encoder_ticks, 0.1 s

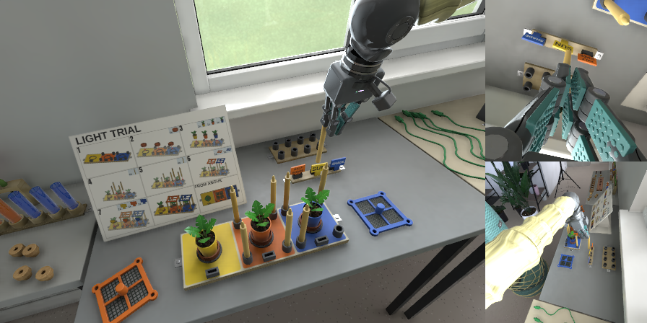R joints 120 46 57 115 -93 -73 92, 729 -220 215, 26 -13 -95, 43 90 -1, 4. Torso joints 599. Base. Camera 491 210 517, 61 -44 -66, -64 -77 -8
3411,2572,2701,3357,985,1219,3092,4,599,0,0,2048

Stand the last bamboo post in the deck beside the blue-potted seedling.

3424,2565,2706,3419,994,1208,3154,0,599,0,0,2048
